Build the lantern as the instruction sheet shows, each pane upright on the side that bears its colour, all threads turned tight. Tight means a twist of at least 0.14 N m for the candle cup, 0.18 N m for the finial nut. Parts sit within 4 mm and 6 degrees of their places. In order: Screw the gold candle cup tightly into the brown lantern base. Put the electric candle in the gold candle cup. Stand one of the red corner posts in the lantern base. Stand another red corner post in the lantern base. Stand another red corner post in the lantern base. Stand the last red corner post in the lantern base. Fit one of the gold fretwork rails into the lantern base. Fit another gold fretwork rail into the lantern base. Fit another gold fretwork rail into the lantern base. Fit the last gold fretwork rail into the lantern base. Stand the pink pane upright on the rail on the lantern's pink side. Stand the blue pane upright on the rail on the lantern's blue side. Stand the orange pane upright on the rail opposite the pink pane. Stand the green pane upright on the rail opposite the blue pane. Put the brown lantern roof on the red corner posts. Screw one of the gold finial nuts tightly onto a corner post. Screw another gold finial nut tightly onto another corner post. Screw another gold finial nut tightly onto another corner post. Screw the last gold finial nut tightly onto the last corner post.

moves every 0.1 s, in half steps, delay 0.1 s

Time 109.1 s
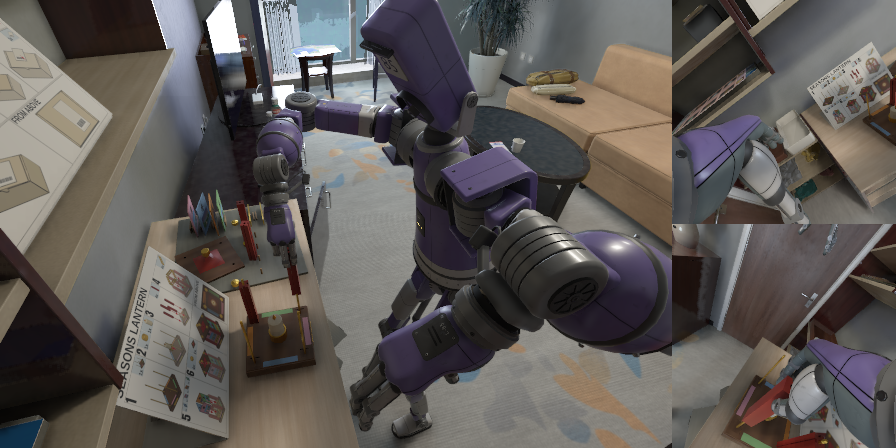C539 R466663412501600499515498401018t516530624i522563625m505563624r490543556e471607509 L517609303500600500597500522096t515512623i521394624m504394625r487393622e601600323

R500582500e496534494
R499580502e497536492
R499574502e499536493
R500562500
R498548499
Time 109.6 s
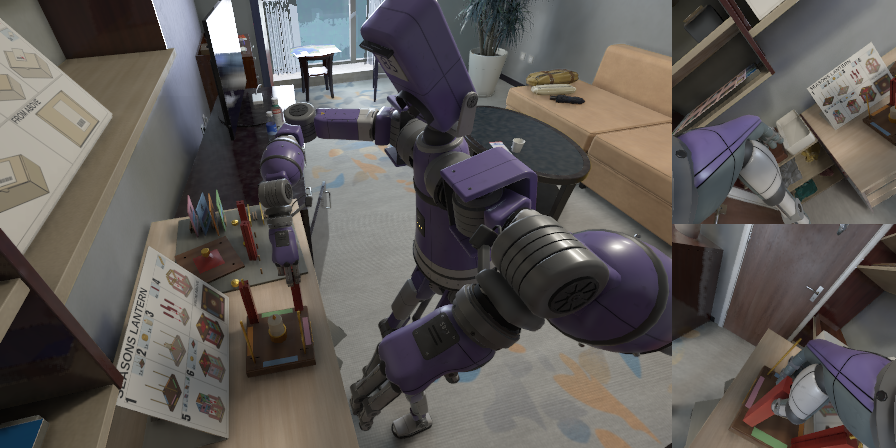C539 R466680412501600499515498401018t516530624i522563625m505563624r490543556e470614507 L517609303500600500597500522096t515512623i521394624m504394625r487393622e601601323

R498536499
R498530499t502533486
R498522499
Rt504534485i499482493
hold
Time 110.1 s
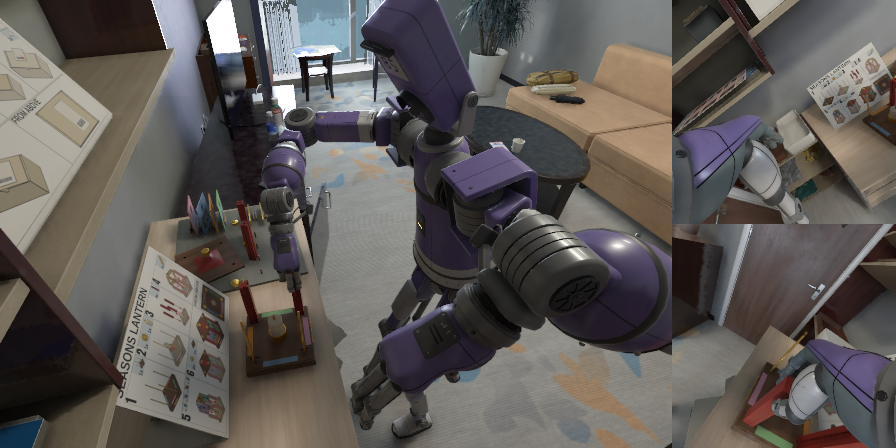C539 R466683412501600498515498401018t516530624i522562625m505562624r490543556e470616507 L518609303500600500597500522096t515512623i521394624m504394625r487393622e601600323

hold
R499518502
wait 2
R499512502501496498500
R500508500501492498500
R500504500503490499500
